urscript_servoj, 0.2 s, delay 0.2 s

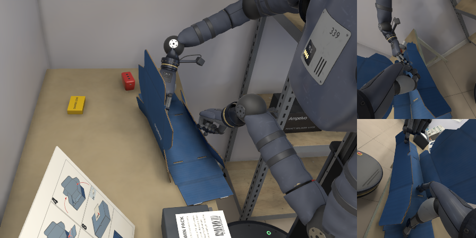R joints 11 64 -40 87 109 -51 -91, 406 -344 13, 9 4 -100, 19 98 6, 96, tips 16 -17 119, 24 106 124, 7 106 125, -10 40 67, -21 39 59. L joints 1 4 -62 115 -3 -72 -13, 280 -125 71, 24 5 -97, -31 95 -3, 0, tips 33 -77 95, 22 -78 125, 5 -40 64, -10 -37 59, -22 -38 54. Torso joints 792. Base. Camera 457 594 723, -9 -78 -63, -100 4 8
servoj([0.1986, 1.1165, -0.6958, 1.5267, 1.8992, -0.8816, -1.5846]) # right
rq_move(0) # right
set_thumb([0.016, -0.017, 0.119]) # right
set_index([0.024, 0.106, 0.124]) # right
set_middle([0.007, 0.106, 0.125]) # right
set_ring([-0.010, 0.040, 0.067]) # right
set_little([-0.021, 0.039, 0.059]) # right
servoj([0.0233, 0.0749, -1.0906, 2.0115, -0.0473, -1.2548, -0.2191]) # left
rq_move(255) # left
set_thumb([0.033, -0.077, 0.095]) # left
set_index([0.022, -0.078, 0.125]) # left
set_middle([0.005, -0.040, 0.064]) # left
set_ring([-0.010, -0.037, 0.059]) # left
set_little([-0.022, -0.038, 0.054]) # left
set_torso([0.792])
set_base([0.000, 0.000, 0.0000])

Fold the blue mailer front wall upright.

servoj([0.2129, 1.0869, -0.7199, 1.4850, 1.8635, -0.8887, -1.5815]) # right
set_thumb([0.016, -0.017, 0.120]) # right
set_middle([0.005, 0.105, 0.127]) # right
servoj([-0.0602, 0.1074, -1.1784, 2.0373, -0.2176, -1.1875, -0.1794]) # left
set_thumb([0.033, -0.078, 0.094]) # left
set_index([0.026, -0.103, 0.123]) # left
set_ring([-0.009, -0.038, 0.059]) # left
set_torso([0.791])
set_base([0.000, 0.000, -0.0005])
